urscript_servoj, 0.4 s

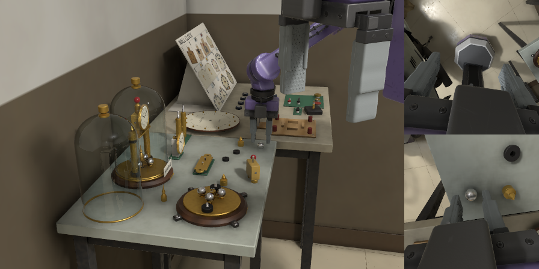R joints 87 135 57 113 -85 -66 -51, 134 -584 32, 0 0 -100, 78 -63 0, 33. L joints 142 19 46 82 -8 -99 69, 531 125 414, 0 0 -100, 0 -100 0, 94. Torso joints 820. Base. Camera 836 473 551, -40 -84 -37, -90 44 -2
servoj([1.5156, 2.3587, 0.9904, 1.9753, -1.4869, -1.1593, -0.8970]) # right
rq_move(165) # right
servoj([2.4818, 0.3313, 0.7954, 1.4243, -0.1443, -1.7262, 1.2062]) # left
rq_move(0) # left
set_torso([0.820])
set_base([0.000, 0.000, 0.0000])

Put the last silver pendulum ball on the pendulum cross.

servoj([1.5350, 2.3326, 0.9397, 1.9455, -1.5174, -1.1166, -0.9009]) # right
servoj([2.4824, 0.3327, 0.7952, 1.4258, -0.1448, -1.7257, 1.2060]) # left
